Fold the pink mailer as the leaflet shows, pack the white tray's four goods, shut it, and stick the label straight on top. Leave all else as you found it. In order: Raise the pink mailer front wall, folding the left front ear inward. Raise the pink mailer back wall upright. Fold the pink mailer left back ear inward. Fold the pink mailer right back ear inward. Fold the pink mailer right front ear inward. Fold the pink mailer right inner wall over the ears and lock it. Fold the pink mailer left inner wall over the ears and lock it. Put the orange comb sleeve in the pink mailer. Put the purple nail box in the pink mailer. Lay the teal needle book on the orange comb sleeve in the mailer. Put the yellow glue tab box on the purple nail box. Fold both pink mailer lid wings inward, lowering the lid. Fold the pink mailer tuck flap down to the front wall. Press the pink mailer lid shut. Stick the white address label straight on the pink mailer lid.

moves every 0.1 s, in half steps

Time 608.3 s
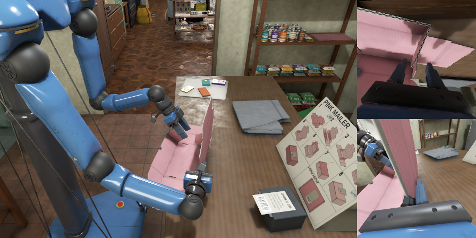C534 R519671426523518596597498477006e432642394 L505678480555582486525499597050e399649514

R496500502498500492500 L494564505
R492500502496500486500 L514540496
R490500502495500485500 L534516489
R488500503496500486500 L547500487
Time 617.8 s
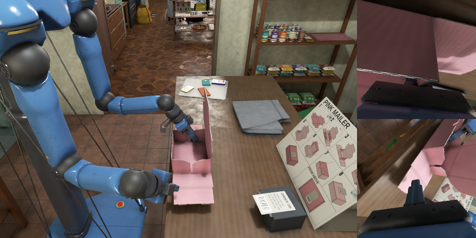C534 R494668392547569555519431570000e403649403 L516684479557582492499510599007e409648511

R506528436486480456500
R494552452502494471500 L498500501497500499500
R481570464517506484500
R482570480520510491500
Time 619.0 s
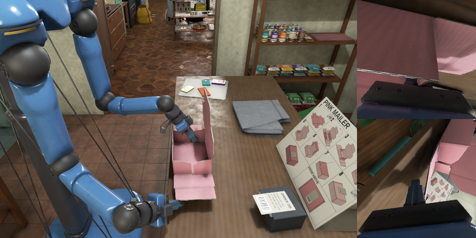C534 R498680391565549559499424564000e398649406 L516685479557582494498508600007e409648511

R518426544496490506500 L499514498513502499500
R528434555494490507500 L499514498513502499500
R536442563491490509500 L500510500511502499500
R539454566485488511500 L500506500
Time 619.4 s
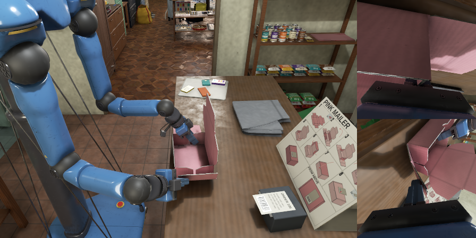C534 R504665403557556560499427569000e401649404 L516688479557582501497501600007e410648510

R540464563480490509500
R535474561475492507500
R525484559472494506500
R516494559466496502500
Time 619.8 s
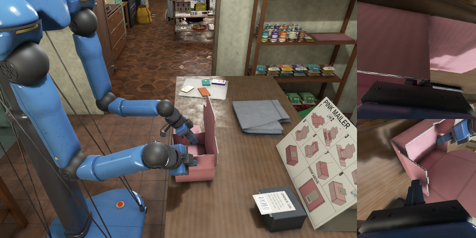C534 R511659416549570552498441581000e410648403 L516688479557582501498500600007e410648510

R508504556459498501518
R502516547453500499500
R501524535453500499537
R500528520458500500500
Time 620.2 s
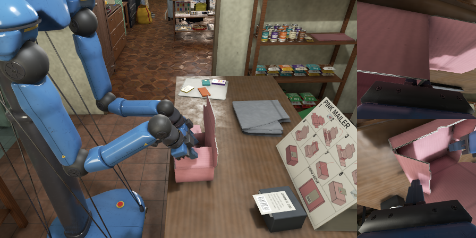C534 R512662427549583526497472596000e411648406 L516688479557582501498500600007e410648510

R501532506463500501540
R499538498471500504540
R500546496477498506538
R501556493484498508500
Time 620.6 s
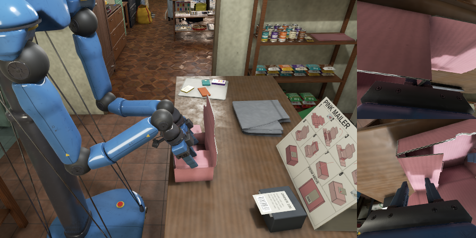C534 R511670427547588505497495600051e411648408 L516688479557582501498500600007e410648510

R501560493490500511500
R499562494495500513492
R500560496499500512475
R500550496499500503500
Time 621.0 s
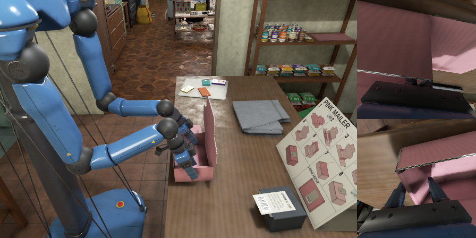C534 R512683426540592501497500600060e412648408 L516688479557582501498500600007e410648510

R501536493498500492460
R499520489500500485460
R499506489501500482460
R499502489499502487468 L498504501500500500500
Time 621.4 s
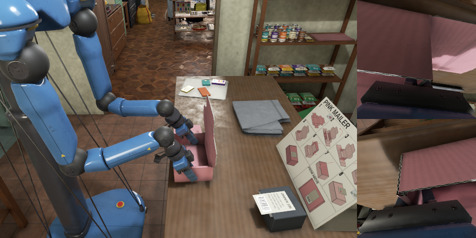C534 R511687424548588502497499600020e406648407 L516688479557582501498500600007e410648510

hold
R503506501497500499500 L500504500
L500504500
hold
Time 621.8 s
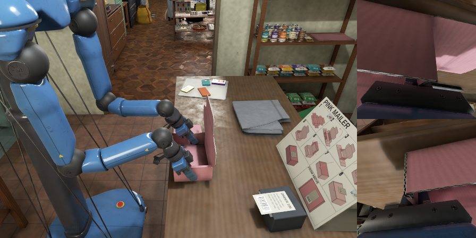C534 R511687424549587501497500600013e405648407 L516688479557582501498500600007e410648510

hold
R502514499493502499509
R504522498486502498500
R504528498486502498500
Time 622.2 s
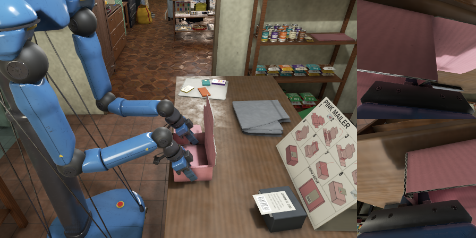C534 R511687424549587500496503600013e406648407 L516688479557582502497500600007e410648510

R504534498
R503540497
R502534499494502501509
hold
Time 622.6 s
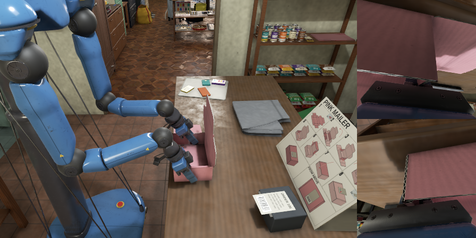C534 R511689423549587497497506600016e406648407 L516688479557582502497500600007e410648510

R503528501498502496500
R503514503505502496500
R504500505509502496500
R504498505509500496500
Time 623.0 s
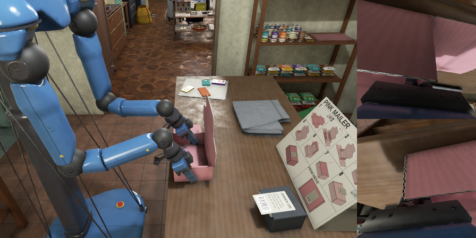C534 R511688424549587500497501600015e406649407 L516688479557582502497500600007e410648510

hold
hold
hold
R503502501499500498509
hold
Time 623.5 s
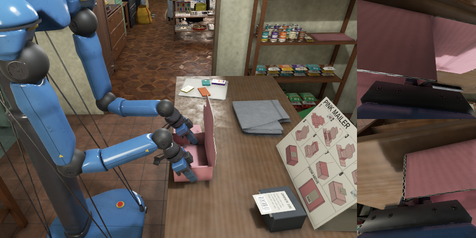C534 R511688424549587501497501600015e405649407 L516688479557582502497500600007e410648510

hold
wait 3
R503502501502500499490 L502504499500502500520
hold
R503502501499500498493
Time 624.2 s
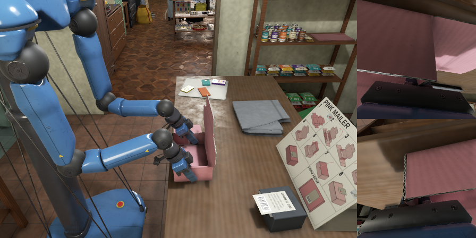C534 R511688424549587501497500600013e405648407 L516688479557582501498500600007e410648510

R503502501499500498493
R503502501499500498493
hold
L497486499496500500500
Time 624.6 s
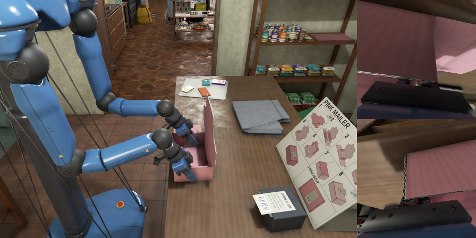C534 R511688424549587501497501600013e405649407 L516688479557582501498500600027e410648510

L492450497485502500500
L488420499474504501500
L484412509470504501500
R500502500502502499500 L482430533466504502473
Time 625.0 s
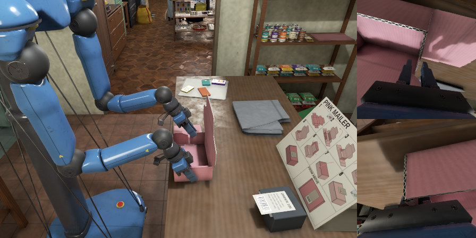C534 R511688424549587501497501600013e405649407 L514673479556581486500517599027e408649511

R500502500506504499500 L479462569464504503500
R497502499508508498500 L478486596464506503500
R496502500513510499500 L475498608463506501500
R495502498515512500500 L473504614463504501500
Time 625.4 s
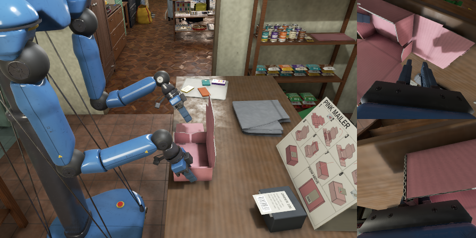C534 R511688424550587504502495600013e404649406 L508668498554575461504544590027e401649513

R495502498514512498500 L473510614464504503500
R496502500513510499500 L472526601463502501500
R497502499510506498500 L469554580465496496500
R497502499506504499500 L469574556469492495500
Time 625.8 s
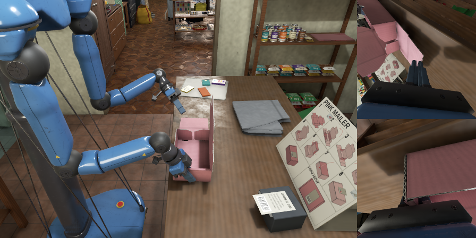C534 R510688423550586508508486599013e402649406 L501674520554560442505567574000e402649513

R498502501 L475576531475490494500
L489560505484492494500
L508536474492494497500
L521516455497496497500
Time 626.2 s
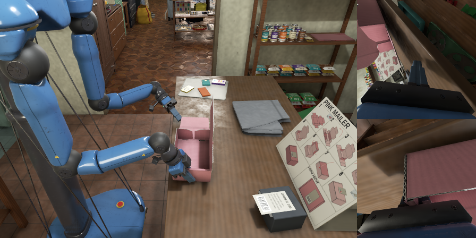C534 R510688423550586508509485598013e402649406 L499687522560549437505576564000e400649512

L526506451501496497500
R500502500499500498500 L523486459
R501502502493500499500 L511452471
R501502502489500501500 L507428472499502503500
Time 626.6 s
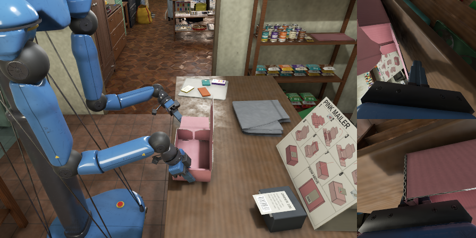C534 R510688423550586506509488599013e402649406 L503683513562549438505576565000e397649510

R501502502485500500500 L511422462501506506500
R501502502483500501500 L519428450505510506500
R501502502485500500500 L527438439509512509500
R501502502491498500500 L533448434513512509500
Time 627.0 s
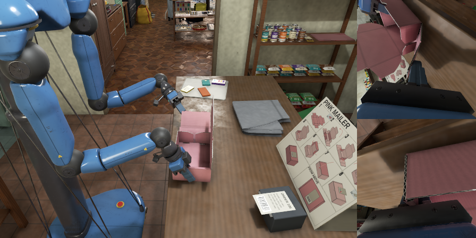C534 R510688424549587496511498599013e404649407 L507667502555555437504574567000e401649513

L537460432517510508500
R501502502497498499500 L534470436523510507500
L527478439527508505500
L517488441529504502500
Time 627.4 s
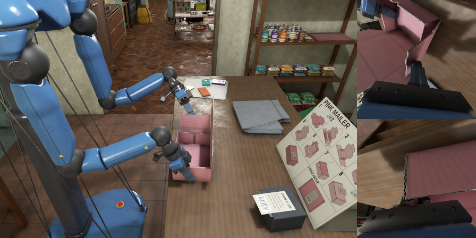C534 R510688424549587495510500599013e404649407 L515660488547568444506561579000e413648514

L506498442538502500500
L500508447543502498518
L498520457547500496500
L498526472547500496537
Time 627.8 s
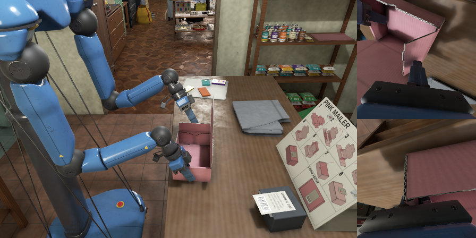C534 R510688424549587495510500599013e405649407 L515661477547582468507533594006e417648510

L500528485540500497500
L500534496533502500534
L502540504528502503500
L501548506522500505511
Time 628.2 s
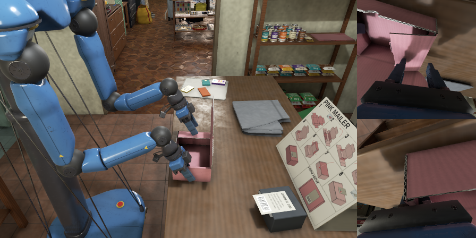C534 R510688424549587495510500599013e404649407 L515668475547587490508507599055e418647507

L501558511515500509500
L501562511508500512491
L501562506504500514500
L499556503502500510474
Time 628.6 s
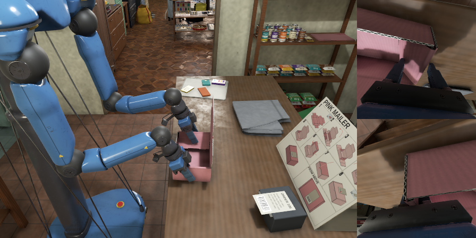C534 R510688424549587495510500599013e404649407 L515679477542591497507500600060e420647506

L500546504500500500500
L501530506499500487460
L501514511500500480460
L500504513501500484468
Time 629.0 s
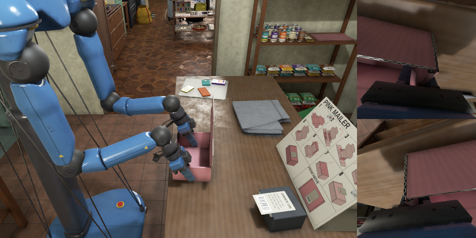C534 R510688424549587495510500600013e405648407 L515687478546588496508501600021e415648508

hold
L502508499503498497500
hold
hold
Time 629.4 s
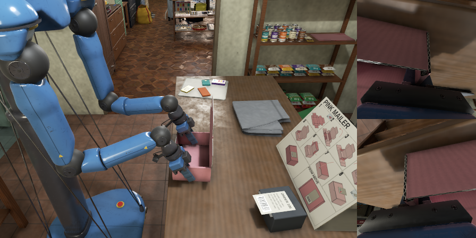C534 R510688424549587495509500600013e404649407 L515687479548588496508500600013e413648509

hold
L501516502506498495509
L502524504514498496500
L502532504514498496500
L502538504
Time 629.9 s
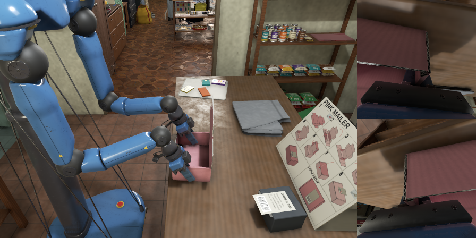C534 R510688424549587495509500600013e405648407 L515687479549587498510497600013e414648509

L502542504
L501534502506498499509
hold
L502528499503496497500
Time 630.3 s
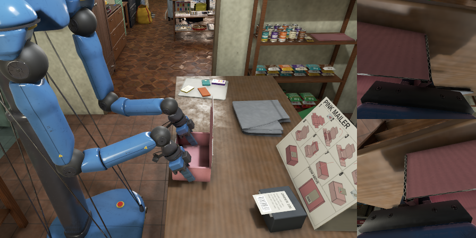C534 R510688424549587495510500600013e405648407 L515689479548588500509495599016e414648508

L504514498496496495500
L503500497489496496500
L503498497
hold
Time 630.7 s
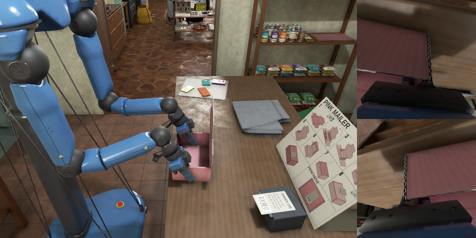C534 R510688424549587495509500600013e404649407 L515689479549587497507499600015e413648509

L502500499499500498509
hold
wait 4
R502502499499500498523 L502502499499500498521
hold
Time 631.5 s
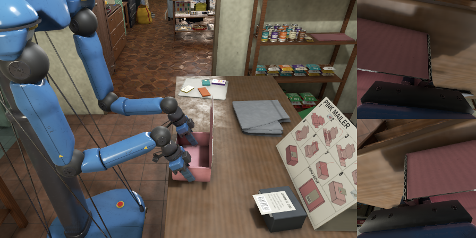C534 R510688424549587495509500600013e404649407 L515688479549587497507500600015e413648509

hold
R503502501
hold
hold
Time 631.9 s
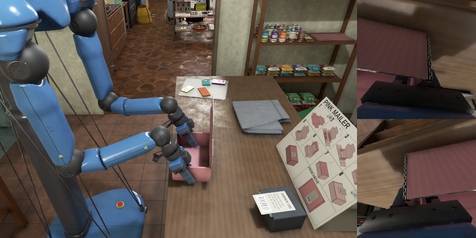C534 R510688424549587495509500600036e404649407 L515688479549587497507500600036e413648509

R498482501 L498484501
R494444501 L494450501
R491412500 L491418500
R486396498 L487402500
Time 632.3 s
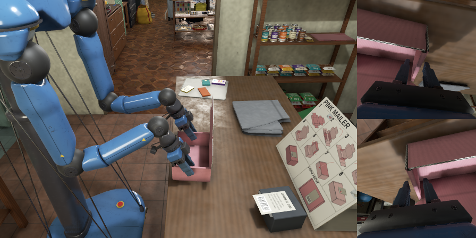C534 R508674424550587495509500600036e405649407 L514676479550587496507500600036e413648509

R485408481503498501514 L490412511500494500500
R486440451506494499500 L497440532497482503500
R490466421511492499500 L506468561496466506500
R489482395514490498500 L513492591495450509500
